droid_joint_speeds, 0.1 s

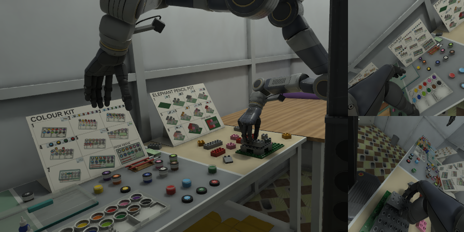R joints 5 -27 24 107 47 -91 -104, 214 -214 62, 0 0 -100, 29 96 0, 26, tips 15 26 124, 24 67 126, 7 67 125, -10 43 56, -22 42 51. L joints -2 102 101 113 -68 -98 -128, 363 400 331, 0 0 -100, -95 30 0, 96, tips 15 12 123, 21 -106 124, 4 -106 125, -13 -107 122, -28 -104 102. Torso joints 731. Base. Camera -95 856 422, 53 -82 -21, -85 -52 -9

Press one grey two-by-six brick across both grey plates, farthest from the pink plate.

[-0.01, 0.04, 0.02, -0.05, -0.01, 0.00, -0.02, 0.88, 0.000, 0.000, 0.000, 0.000, 0.000, 0.000, 0.000, 0.000, 0.000, 0.000, 0.000, 0.000, 0.000, 0.000, 0.000, 0.00, 0.00, 0.00, 0.00, 0.00, 0.00, 0.00, 0.00, 0.000, 0.000, 0.000, 0.000, 0.000, 0.000, 0.000, 0.000, 0.000, 0.000, 0.000, 0.000, 0.000, 0.000, 0.000, 0.000, 0.000, 0.000, 0.00]
